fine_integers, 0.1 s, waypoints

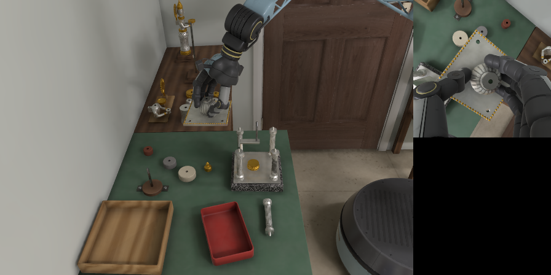R 827 317 209, 40 18 -90, 67 -73 14, 49, tips 0 -30 175, 30 12 173, 0 42 178, -30 34 179. Camera 512 1175 808, 28 -73 -62, -95 -30 -8
82744,31653,20932,-28167,-11419,-7013,4902,0,-3003,17482,3034,1187,17306,0,4229,17825,-3034,3435,17858

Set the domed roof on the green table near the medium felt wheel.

87837,29479,10278,-28397,-10999,-7095,3469,0,1,16279,3034,1141,17281,0,1994,17381,-3034,941,17158
